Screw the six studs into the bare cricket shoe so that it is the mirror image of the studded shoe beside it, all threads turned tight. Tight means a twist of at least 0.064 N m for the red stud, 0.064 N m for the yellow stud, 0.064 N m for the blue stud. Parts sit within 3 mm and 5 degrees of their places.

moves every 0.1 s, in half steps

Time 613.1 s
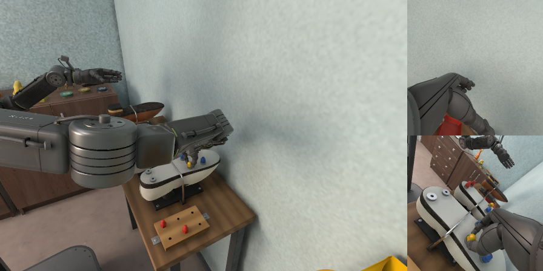C532 R494616391500600500438500578005t512527604i513551605m505537553r492536547l482535543e464553320 L409575475593509464464498407081t513510603i518411604m503411605r489410602l476412586e296608452

R498500500498598500500
R498500498498624500500e486458419
R498502498502630500500
R498502498504624500500
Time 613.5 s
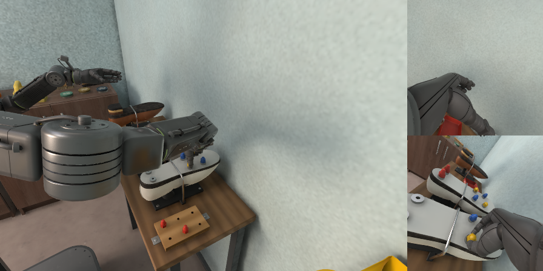C532 R494616391500600497491503600004t512528604i513552605m505537553r492536547l482535543e462548309 L409575476593509464464498407081t513510603i518411604m503411605r489410602l476412586e296607452

R496502498504616500500e490456471
R496500500504608500500e495486486
R496502500502616500500e499522490
R498500498502630498500t503510498i502488496
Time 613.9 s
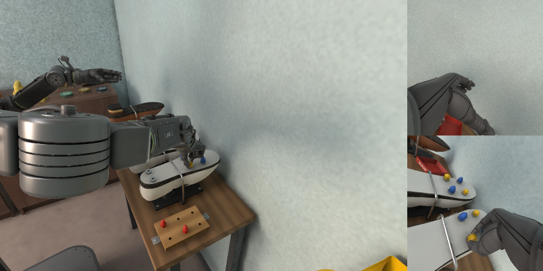C532 R493616391498600499550502586004t510528603i513552605m505537553r492536547l482535543e461544305 L409575476593509464464498407081t513510603i518411604m503411605r489410602l476412586e297608452

R502500498500644496500e515528541
R502500498500652494500e520512576
R502500498500634494500e519502588
R500500498500604494500e514488583
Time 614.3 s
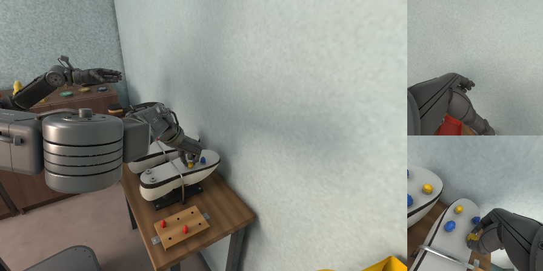C532 R493616391498600500597501526004t512529604i513553605m505537553r492536547l482535543e463547313 L409575476593509464464498407081t513510603i518411604m503411605r489410602l476412586e296607452

R500500498498566496500
R498500496498536498500
hold
hold
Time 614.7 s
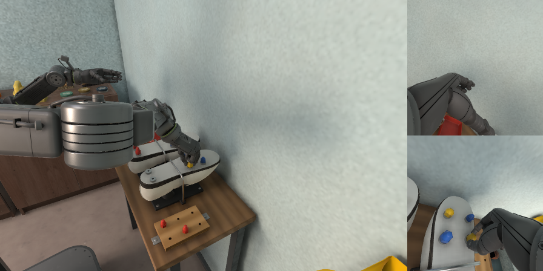C532 R494616391500600500600500497004t512528604i513552605m505537553r492536547l482535543e464545320 L409575476593509464464498407081t513510603i518411604m503411605r489410602l476412586e297608452

hold
hold
R498500498500504500500t501506498i501492498e501492512
Rt500502500i500498500e501486514
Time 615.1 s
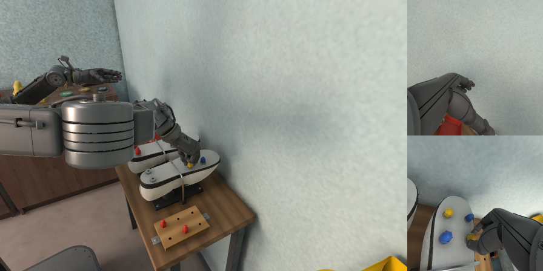C532 R494616391500600500600500496004t512528604i513552605m505537553r492536547l482535543e464545320 L409575476593509464464498407081t513510603i518411604m503411605r489410602l476412586e297608452

R498498496500492500500t500499500i500501500
R498498496500468500500t500498500i500501500
R498498496500428500500t500498500i500502500
R498498498500390500500t500497500i500502500e486494423
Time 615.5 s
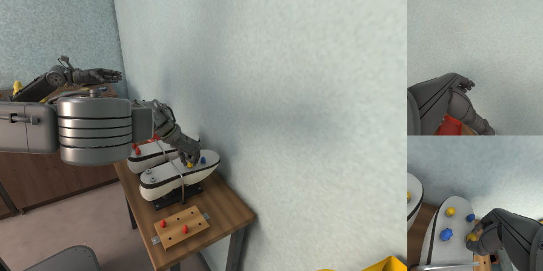C532 R494616391500600500600500510007t512526604i513555606m505537553r492536547l482535543e464543318 L409575476593509464464498407081t513510603i518411604m503411605r489410602l476412586e296608452

R498498498500364500500t500496500i500504500
R498498496500354500500
R498498498502364500500e487480459
R502494500504380498500
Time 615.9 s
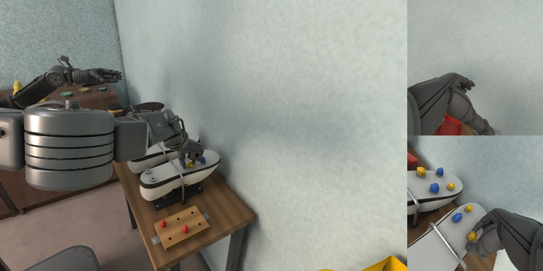C532 R493617390498600498566503575013t512523604i513559606m505537553r492536547l482535543e461542307 L409575475593509464464498407081t513510603i518411604m503411605r489410602l476412586e296608452

R506492502506392498500t500499500i500499500m500500501r500500501l500500501e499524490
R506492502504392498500t500499500m500499504r500499504l501498502e500560496 Le504500500
R502496500504386498500m500500505r500499503l500498504e503582508
R498496498504380500500t501505500i500494500m500499509r500499507l501498506
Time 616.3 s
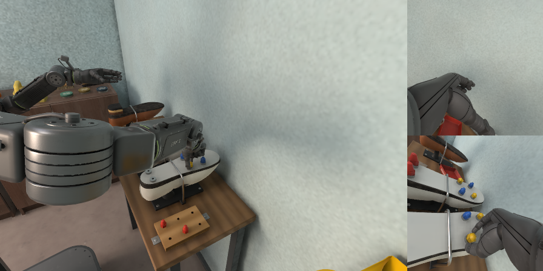C532 R494616391500600498512502599013t512522604i513558606m505537556r492535550l482533545e461547306 L409575476593509464464498407081t513510603i518411604m503411605r489410602l476412586e297608452

R496496500506376500500r500499505l500500505
R496494502506392500500i499496500
R496496502504424500500t500504500i500500499
R496498502502458500500t500503499i501493498m500501500
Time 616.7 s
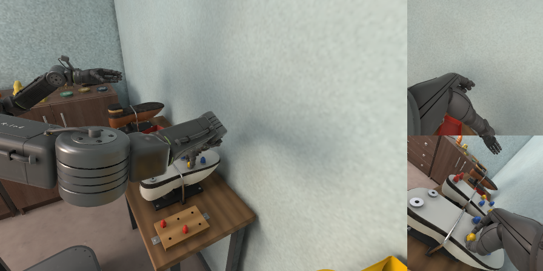C532 R494616391500600500454500589006t513526605i513554606m505536563r492534555l482533550e463555314 L409575476593509464464498407081t513510603i518411604m503411605r489410602l476412586e297608452

R496498500500478500500t501509497i502487496m500500498r500500498l500500498
R496498500500512500500t501515494i502482494m500500497
R498500500498562500500t502516494i503483494r500500497l501500498e491482455
R498500498498604500500t501517494m500500497l501501498
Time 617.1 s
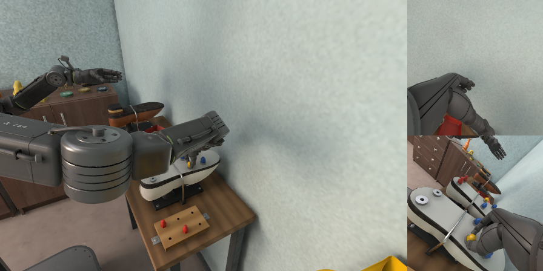C532 R494616391500600500455500589004t513527604i513551605m505536560r492534553l482533548e463555314 L409575476593509464464498407081t513510603i518411604m503411605r489410602l476412586e297608452

R498498496500626498500r500500498
R498498496502628498500t502516494m500500497r500500498l500500498
R496500498504622500500i501483493m500500497r500500498l500500498
R496500500504616500500
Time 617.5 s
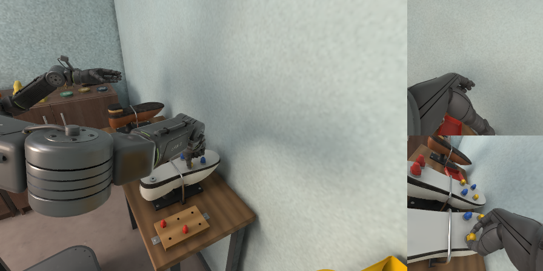C532 R494616391500600498522502598003t512529604i515552605m505536557r492534551l482534546e461549304 L409575476593509464464498407081t513510603i518411604m503411605r489410602l476412586e296608451

R496500500504618500500t504514495m500500497r500500498l500500498
R498498498502630498500
R500498498502642496500e514506547
R500498498502650496500t505514495m500501499r500501499l500501499
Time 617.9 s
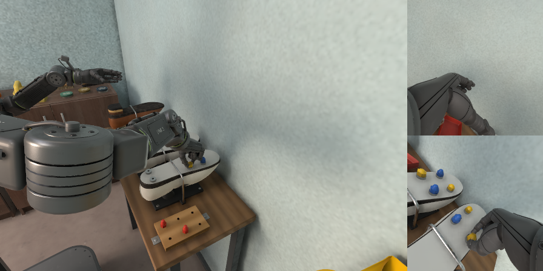C532 R494616391498600499578502562003t512529603i514553605m505536554r492534549l482534544e461548306 L409575476593509464464498407081t513510603i518411604m503411605r489410602l476412586e297608451

R498498498500638496500e521498588
R498498498500606496500e518488582
R498498498498568496500t501508498i501490497e511478565 Le500496502
R498498498498540498500t499501500i500499500m500499500r500499500l500499500
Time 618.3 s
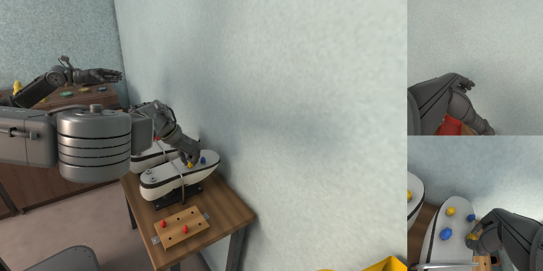C532 R494616391499600501600501503004t515528604i514552605m505537553r492534548l482535543e464547317 L409575476593509464464498407081t513510603i518411604m503411605r489410602l476412586e297608451

R498498498498514498500t499499500i500501500e502484522
R498498498500490500500t499499500i500502500
R498498498500454500500t499498500i500502500
R498498498500412500500t499498500i500502500e489490437
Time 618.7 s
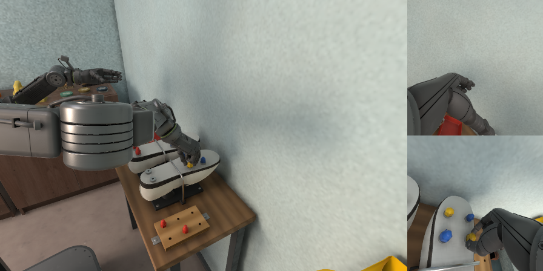C532 R494616391500600500600500503007t514526604i514555605m505536553r492533548l482534543e464545318 L409575476593509464464498407081t513510603i518411604m503411605r489410602l476412586e296608452

R498500498500378500500t499497500i500503500
R498500496500358500500t500498500i500502500
R496498498502356500500t500498500i500501500m500500501r500500501l500500501e484482445
R498496498504368498500m500500502
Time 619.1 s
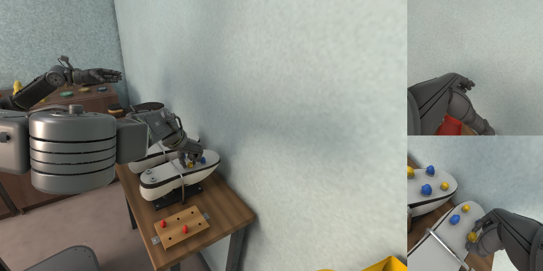C532 R493617390498600498574503567011t513524604i514558605m505536553r492533548l482534544e461544307 L409575475593509464464498407081t513510603i518411604m503411605r489410602l476412586e296608452

R502494500504382498500e495496486
R504494502504390498500e501540492
R504494502504388498500i500499500
R502496500504382500500t500502500i499497500m500500507r499500506l501499506
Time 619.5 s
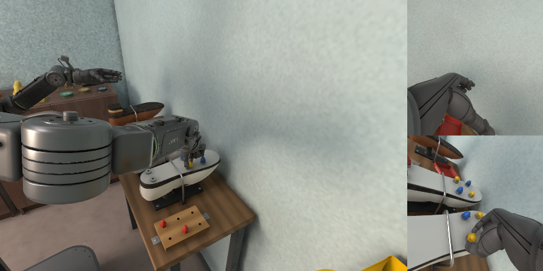C532 R494616391500600498520502598011t513523604i514557605m505536555r492533549l482534544e461547305 L409575476593509464464498407081t513510603i518411604m503411605r489410602l476412586e297608452

R498496500504372500500t499504500i499495500
R496496502506372502500i499497500
R494496502506400502500t500503500i500500499
R496496502504436500500i500498499
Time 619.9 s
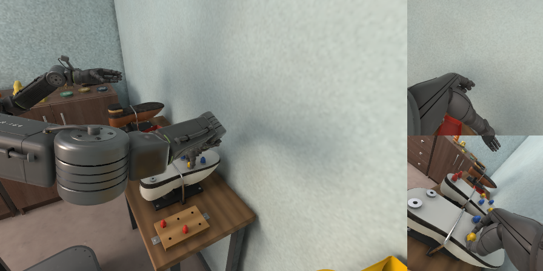C532 R494616391500600499455500589007t512527604i513555606m505536562r491533555l482533550e463554315 L409575476593509464464498407081t513510603i518411604m503411605r489410602l476412586e297608452

R496496500502466500500t501504499i501492498l500500499
R496498500500490500500t501511496i502485496m500500498r500500498l500500498
R498498498498538500500t501517494i503482494m500500497
R498500498498586498500r500500497l501500498e489478435
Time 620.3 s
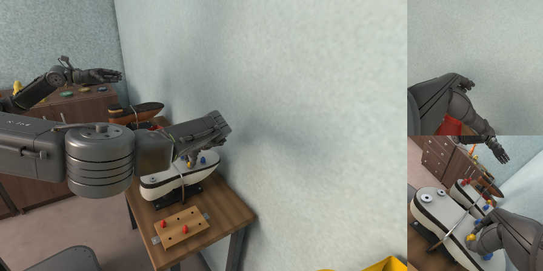C532 R494616391500600500446500584004t513527604i513551605m505536560r491533554l482533549e463555317 L409575476593509464464498407081t513510603i518411604m503411605r489410602l476412586e297608452

R498498496498618498500m500500497l501501498
R498498496500630498500t502516494r500500498
R498500498504626500500m500500497r500500498l500500498
R496500498504620500500t503514495r500500498l500500498
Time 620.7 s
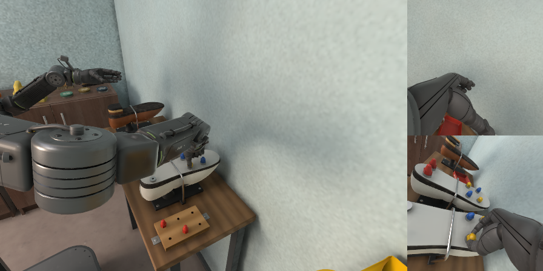C532 R494616391500600497510503600003t513529604i513552605m506537557r491533551l482533546e461549306 L409575476593509464464498407081t513510603i518411604m503411605r489410602l476412586e296608452

R496500500504616500500
R496500500502624498500m500500498r500501498l500501498
R498498500502636498500
R500498498502648496500e516510555
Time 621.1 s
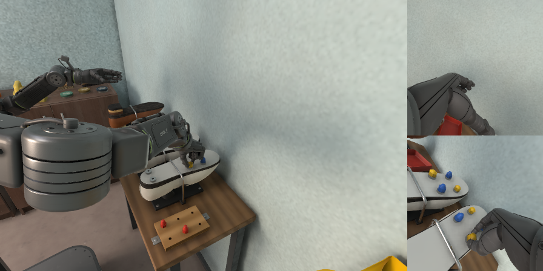C532 R493616391498600498569503572003t512529604i513553605m506537555r492534549l482534544e461547305 L409575476593509464464498407081t513510603i518411604m503411605r489410602l476412586e296608452

R500498498502650494500m500501498r500501498l500501499
R498498498502626494500e518504580
R498498498500594494500t501511496i502486495e514492573
R498498498500560496500t500504499i501495499m500499501r500500501
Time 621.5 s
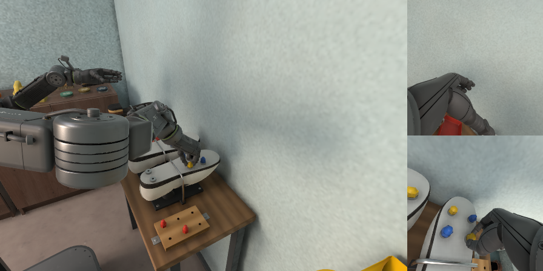C532 R494616391499600500600501509004t514529604i513552605m506538553r492535547l482535543e463548316 L409575476593509464464498407081t513510603i518411604m503411605r489410602l476412586e296607452

R498498498500534498500t499500500i500501500m500499501l500499501e505480538 Le500498502
Rt500499500i500502500
R498498496500508500500t500499500i500502500
Rt500498500i500502500
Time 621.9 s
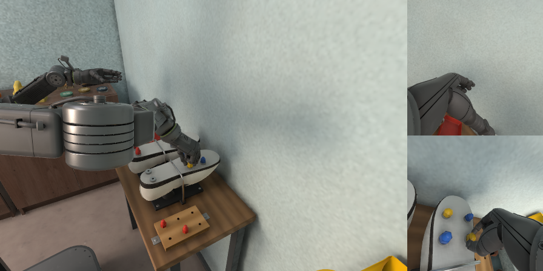C532 R494616391500600501600500494007t513527604i513555605m506537554r492535549l481534544e464546320 L409575475593509464464498407081t513510603i518411604m503411605r489410602l476412586e296607452

Rt500497500i500503500
Ri500502500
Rt500497500m500500503r500500502l501500501
R498498500500478500500t500497500m500500505r500500503l501499502
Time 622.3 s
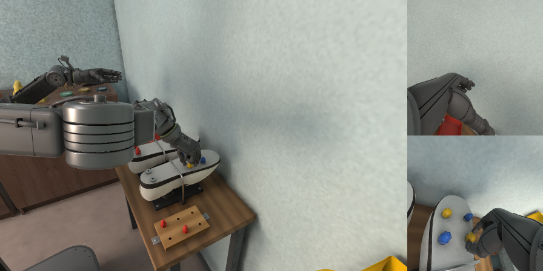C532 R494616391500600500600500493011t513523604i513557605m506536556r492535550l482534545e464546320 L409575476593509464464498407081t513510603i518411604m503411605r489410602l476412586e296607452

R498498500500434500500m500500505r500499503l501499504
R498500500500392500500i499501500m500500505r500500502l500499504e486494423
R498500498500362500500r500500502
R498498496500358500500t500499500r500500502
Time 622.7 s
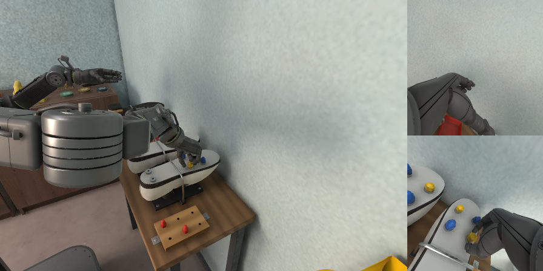C532 R494616391499600499593501538013t513522604i513558605m506536561r492534552l482533549e463545311 L409575476593509464464498407081t513510603i518411604m503411605r489410602l476412586e296607452

R498496498502366500500m500500501l500500501e486480453
R498496498504378498500r500500502
R502494500504388498500e497500490
R504494502504394498500e500536496 Le500500500
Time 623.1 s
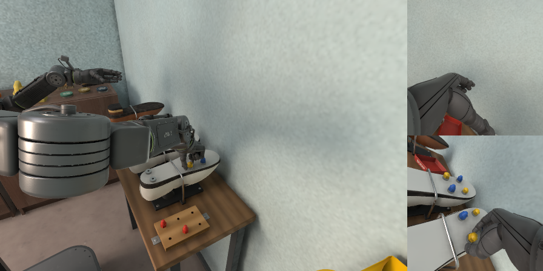C532 R493616390499600498539502592014t513521604i512558605m506536562r492534555l482533550e461543305 L409575476593509464464498407081t513510603i518411604m503411605r489410602l476412586e296608452

R504494502504394498500i500499500e502566506
R500496500504386500500t500504500i500495500
R498496500504378500500
R496496502506394502500i501495500
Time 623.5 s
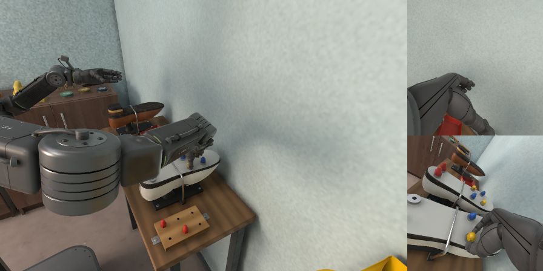C532 R494616390500600498479502598009t513524604i512556606m506536562r492534555l482533550e462552308 L409575475593509464464498407081t513510603i518411604m503411605r489410602l476412586e296608452

R494496502506428500500t499503501i500499500
R494498500504460500500i500501500
R496498498500480500500t500503501
R498498498500522500500t501502499i501495499
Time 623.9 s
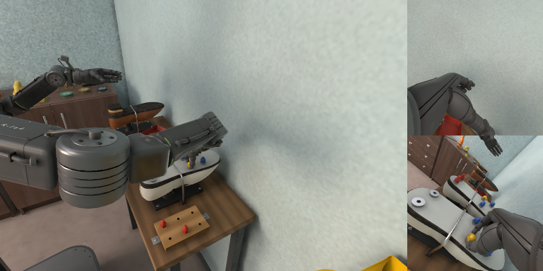C532 R494616391500600500456499590008t512526605i513556606m506536562r492534555l482533550e463555313 L409575475593509464464498407081t513510603i518411604m503411605r489410602l476412586e296608452

R500500500498572500500t501509497i501488497m500500499r500500499l501500499
R498500500498610498500t502515495i503482495m500500497r500500498l501500498e485466435
R496498498500622498500t502517493i503481493
R496498498502620498500t501516494m500500497r500500498l501500498
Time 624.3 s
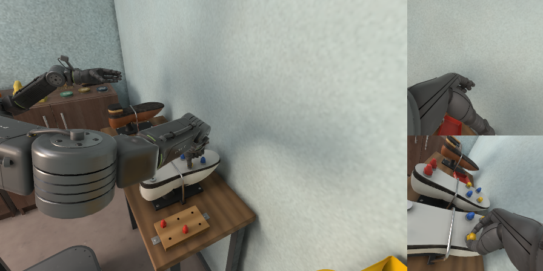C532 R494616391500600498500502600003t513529604i514553606m506536559r492534553l482533548e461552306 L409575476593509464464498407081t513510603i518411604m503411605r489410602l476412586e296607452

R496498500504618500500m500500497r500500498l501500498
R496498500504616500500r500500498
R498498500504622498500m500500497r500500498l500500498
R498498500502634496500
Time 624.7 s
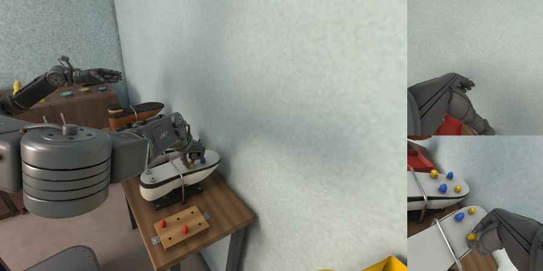C532 R493616391498600498560502580003t512529604i513553605m506536556r492534551l483533546e460548304 L409575476593509464464498407081t513510603i518411604m503411605r489410602l476412586e296607452

R500496498502632496500t503514495m500500497r500500498l500500498
R500496498502616496500e516514559
R500496498502598496500m500501498r500500498l500501499
R498498498500584496500e515492569
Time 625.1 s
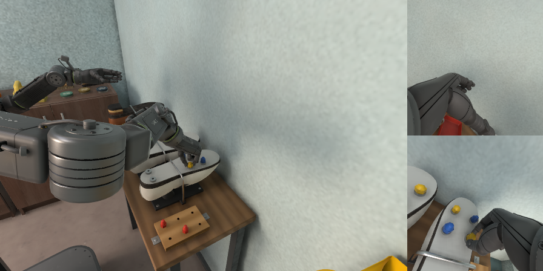C532 R494616391499600500597501526003t513528604i513552605m506537553r492534549l482533544e462551311 L409575476593509464464498407081t513510603i518411604m503411605r489410602l476412586e296607452

R498498498500568498500t500508497i501491497e512484559
R498498498498546498500t499500500i500501500m500499501r500500501l500499500
R498498498498518500500t500499500m500499501e506478525
R498498498498488500500t500499500i500502500
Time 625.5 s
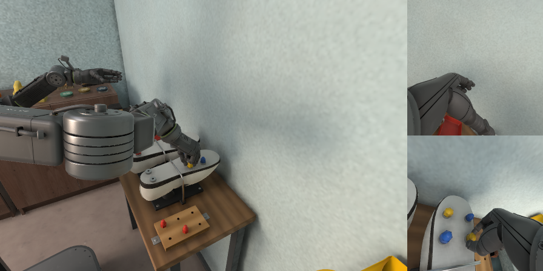C532 R494616391500600500600500496006t513527604i513554605m506536554r492534549l482533544e464549319 L409575476593509464464498407081t513510603i518411604m503411605r489410602l476412586e296607452

R498498498500450500500t500499500i500502500
R498498498500410500500t500498500i500503500
R498498498500376500500t500495500i500504500m500500503r500500502l500500501
R498498496500356500500i500502500m500500505r500500503l500501503e482488424 Le500500502
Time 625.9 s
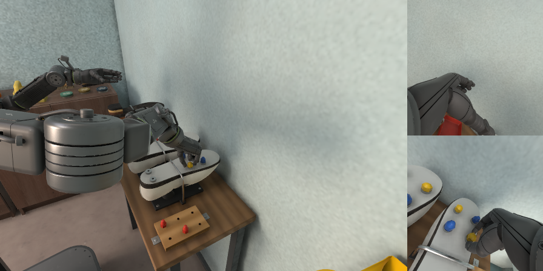C532 R493616391499600499590501543011t513524604i513557605m506536555r492534550l482532545e463547311 L409575475593509464464498407081t513510603i518411604m503411605r489410602l476412586e296607452

R498498496502356500500m499500505r500500503l500500503
R498496498504368500500m499500505r500500503l500500503
R502494500504380498500m500500502l501499502
R504494502504384498500m500500502l500500501e502526502 Le504500500
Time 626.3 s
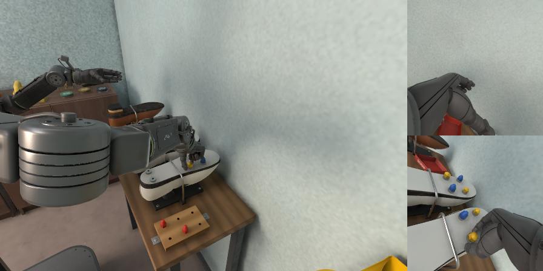C532 R493617390499600497539503592013t513521604i513558606m505536560r492534554l482532548e461545304 L409575475593509464464498407081t513510603i518411604m503411605r489410602l476412586e296607452

R504494502504382498500m500500502r500500502l500500501
R500496502506376500500t500504500i500495500l500501502
R498496502506368502500i500494500
R496496502506378502500i500496500m500501501
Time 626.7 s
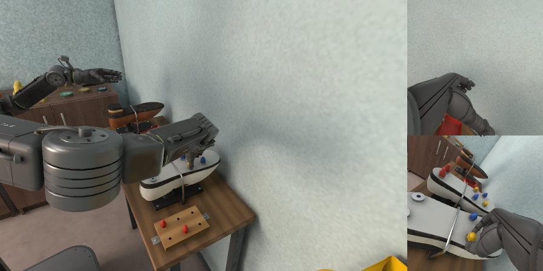C532 R494616390500600498472502596009t513524604i513556606m505536562r492534556l482533550e462552309 L409575475593509464464498407081t513510603i518411604m503411605r489410602l476412586e296607452

R494496502506410500500t499503500i500500499
R494496502504446500500t499503500
R496496500502472500500t500503500
R498498498500502500500t500501500i500498500
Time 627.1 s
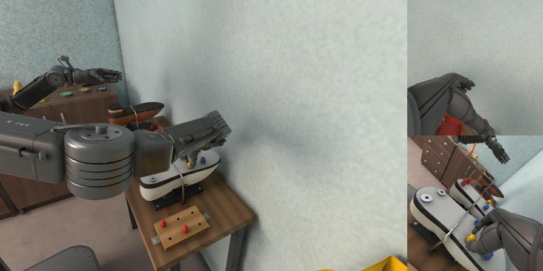C532 R494616391500600501444499583008t513526605i513556605m505537563r492534556l482533550e463556317 L409575475593509464464498407081t513510603i518411604m503411605r489410602l476412586e296607452

R498500498498552500500t501506498i501492498m500500498r500500499l500500499
R498500498498598498500t501512496i502486496m500500497r500500497l500500498e488474427
R498498498498624498500t502516494i503484494
R496496498502630498500m500500497l501500498
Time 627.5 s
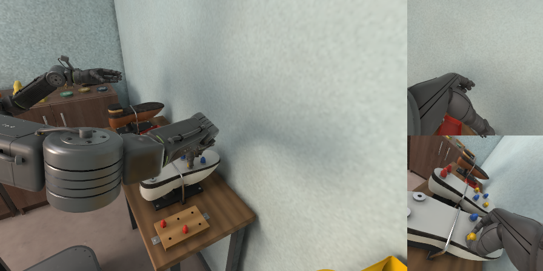C532 R494617390501600498489502599004t513529603i514553605m505537560r492534553l482533548e462553309 L409575475593509464464498407081t513510603i518411604m503411605r489410602l476412586e296607452

R496498500504624500500i502484495r500500498l501500498
R496498500504618500500m500500497r500500498
R496498500504618500500r499500498l500500498
R496498500502626498500m500500497r499500498l500500498
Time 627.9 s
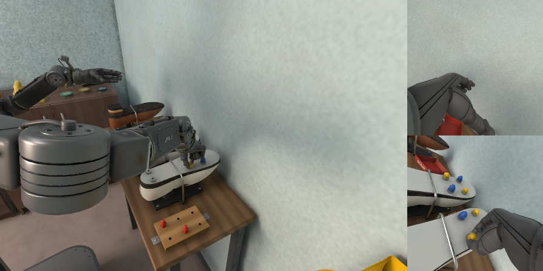C532 R493617391499600498552502585003t513529603i513553605m505537557r492534551l482533546e460547304 L409575476593509464464498407081t513510603i518411604m503411605r489410602l476412586e296607452

R498496500502640496500
R500496500502648496500t502512496m500500498r500501498l500500498
R500496500502644494500i503483494m500500498r500501498e520512580
R500496500502616496500e518500582
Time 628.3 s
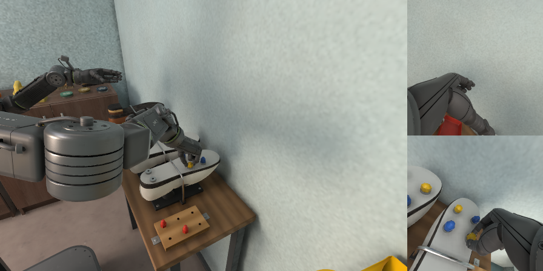C532 R494616391499600500597501524004t513528604i513552605m506537554r492534549l482533544e462549310 L409575476593509464464498407081t513510603i518411604m503411605r489410602l476412586e296607452

R498496498500584496500t501509497i502489496e515484571
R498496498498550498500t500503499i500498499m500500501r500500501
R498496498498528498500t500500499i499502500l500500501e506484533
Rt500500499i499502500
